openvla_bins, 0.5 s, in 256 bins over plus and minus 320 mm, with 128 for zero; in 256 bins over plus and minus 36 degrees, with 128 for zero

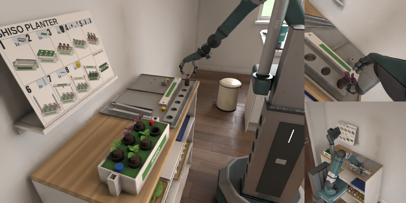R 217 -173 1224, -5 85 53, -94 -22 27, 44, tips 15 17 124, 21 77 125, 4 77 125. Base. Camera 1438, -4 -86 -51

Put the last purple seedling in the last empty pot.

128 141 135 128 128 128 92 128 130 128 128 126 128 128 126 128 128 128 128
